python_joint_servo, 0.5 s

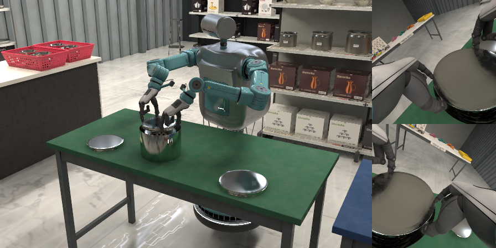R joints 96 2 -79 69 51 -73 73, 634 75 159, 0 22 -97, 100 0 0, 43, tips 11 8 124, 14 87 126, 6 45 66. L joints 86 48 -65 93 63 -69 48, 632 230 159, 0 -22 -97, -100 -1 0, 43, tips 12 -8 124, 13 -87 125, 6 -45 65. Torso joints 233. Base. Camera 1583 1555 803, -58 -73 -36, -78 62 -1
right.servo_j([1.675, 0.034, -1.376, 1.202, 0.897, -1.278, 1.268])
right.gripper.move(0.043)
right.move_thumb(0.011, 0.008, 0.124)
right.move_index(0.014, 0.087, 0.126)
right.move_middle(0.006, 0.045, 0.066)
left.servo_j([1.495, 0.834, -1.133, 1.623, 1.102, -1.200, 0.835])
left.gripper.move(0.043)
left.move_thumb(0.012, -0.008, 0.124)
left.move_index(0.013, -0.087, 0.125)
left.move_middle(0.006, -0.045, 0.065)
torso.move(0.233)
base.move(0.000, 0.000, 0.000)

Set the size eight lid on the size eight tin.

right.servo_j([1.659, 0.042, -1.406, 1.223, 0.888, -1.252, 1.297])
right.gripper.move(0.027)
right.move_thumb(0.016, 0.015, 0.124)
right.move_index(0.015, 0.081, 0.125)
left.servo_j([1.462, 0.839, -1.141, 1.645, 1.079, -1.171, 0.854])
left.gripper.move(0.028)
left.move_thumb(0.015, -0.014, 0.124)
left.move_index(0.015, -0.082, 0.126)
left.move_middle(0.006, -0.044, 0.066)
torso.move(0.235)
